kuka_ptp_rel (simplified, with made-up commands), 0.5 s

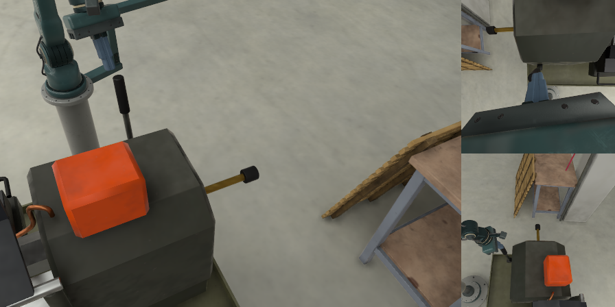R joints 13 6 78 -5 73 2, 452 -97 1281, 39 -7 -92, -18 -98 0, 0. Camera 1121 -510 1808, -40 55 -73, 76 65 7

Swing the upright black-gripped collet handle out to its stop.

PTP_REL {A1 1.89, A2 -0.77, A3 14.46, A4 -5.70, A5 -26.94, A6 14.50}
